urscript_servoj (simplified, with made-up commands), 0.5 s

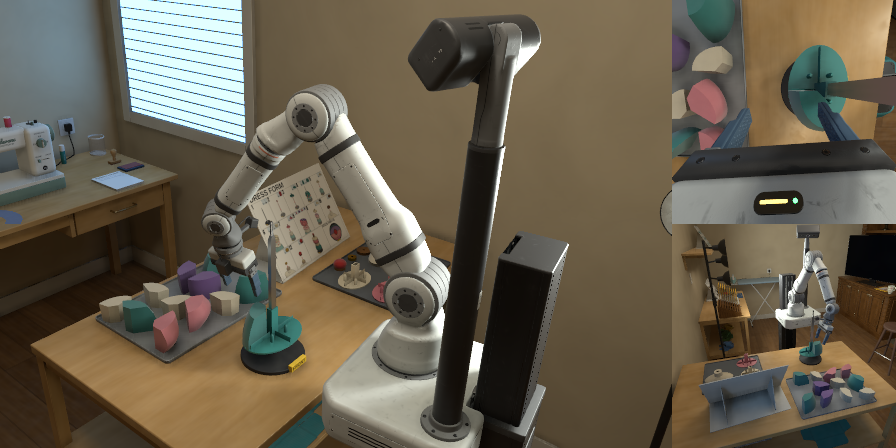R joints -5 31 113 -27 41 116, 541 -28 202, -1 -30 -95, -100 1 1, 86. Torso joints 599. Base. Camera -305 964 977, 46 -78 -42, -86 -52 4
servoj([-0.0791, 0.5395, 1.9779, -0.4683, 0.7186, 2.0259])
rq_move(55)
set_torso([0.599])
set_base([0.000, 0.000, 0.0000])

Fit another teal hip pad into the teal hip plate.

servoj([0.1485, 0.7297, 1.6740, -0.1427, 0.8838, 2.0920])
set_base([0.000, 0.000, -0.0001])
